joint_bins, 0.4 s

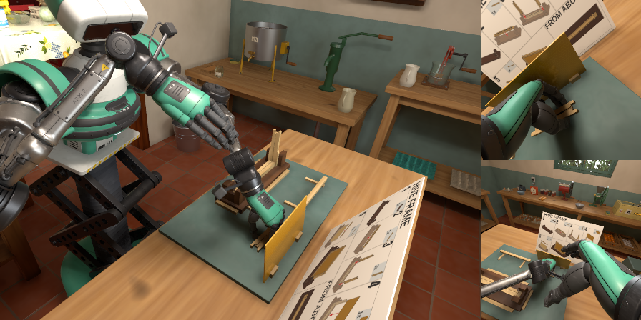R joints 79 57 -34 127 67 -91 80, 488 -150 333, 20 46 -87, 96 -25 9, 96, tips 15 -12 123, 21 106 124, 4 106 125, -13 107 122, -28 104 102. L joints 85 -1 -84 58 46 -62 52, 632 -121 27, 0 0 -100, -97 26 0, 26, tips 15 -24 125, 24 -64 126, 7 -66 125, -10 -40 66, -21 -39 60. Torso joints 205. Base. Camera 729 -674 629, -26 80 -54, 93 35 7

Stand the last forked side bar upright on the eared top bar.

128 128 128 128 128 128 128 255 128 128 128 128 128 128 128 128 128 128 128 128 128 128 128 129 130 129 132 128 126 129 20 129 117 125 127 131 126 127 132 126 128 128 125 128 128 125 128 128 128 128
